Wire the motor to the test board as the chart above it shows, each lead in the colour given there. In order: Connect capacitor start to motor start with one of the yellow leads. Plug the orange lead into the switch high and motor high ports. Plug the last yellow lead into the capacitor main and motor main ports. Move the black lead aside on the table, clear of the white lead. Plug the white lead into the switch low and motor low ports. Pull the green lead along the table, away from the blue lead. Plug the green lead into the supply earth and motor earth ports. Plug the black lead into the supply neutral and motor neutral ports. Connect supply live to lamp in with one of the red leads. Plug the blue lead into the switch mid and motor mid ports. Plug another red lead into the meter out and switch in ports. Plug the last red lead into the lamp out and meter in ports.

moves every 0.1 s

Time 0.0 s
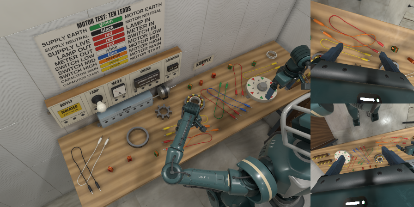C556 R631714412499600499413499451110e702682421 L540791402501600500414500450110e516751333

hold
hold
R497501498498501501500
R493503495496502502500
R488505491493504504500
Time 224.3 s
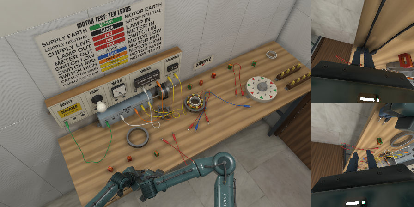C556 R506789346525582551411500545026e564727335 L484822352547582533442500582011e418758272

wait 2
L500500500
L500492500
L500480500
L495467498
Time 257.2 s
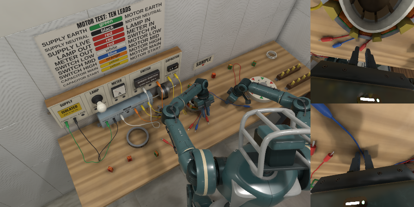C556 R611822474479597516440500420013e675750414 L575817442522588458588500547020e516755407

L502504500500505500500
L503505499500505501500
L503505498500504501500
L502505498501503500500
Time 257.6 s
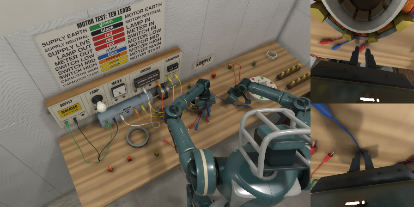C556 R611822474479597516440500420013e675750414 L576818442519588457591500540020e519756407

L501504498501503500500
L501504497500502500500
L502504497
L502504497500501500500
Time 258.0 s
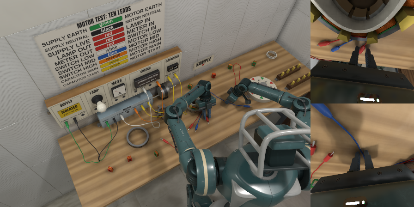C556 R611822474479597516440500420013e675750414 L576820441518588457593500538020e520757407

L501503496
L501503496
L501503496
L501504496
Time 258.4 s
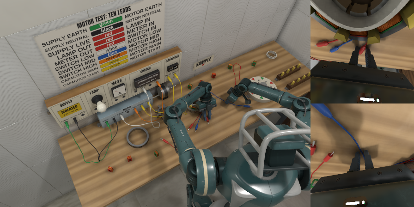C556 R611822474479597516440500420013e675750414 L577822439517588457593500537020e519758407

L501504496
L500500500
hold
hold
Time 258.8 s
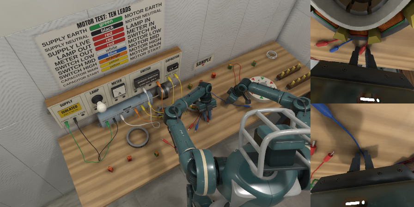C556 R611822474479597516440500420013e675750414 L577822439517588457593500537020e519758407

hold
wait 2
R500500500500500500486 L500500500500500500480
hold
hold
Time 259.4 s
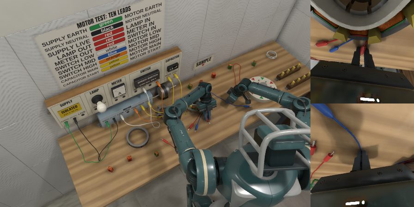C556 R611822474479597516440500420002e675750414 L577822439517588457593500537012e519758407

hold
hold
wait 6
L500494500
L500484500
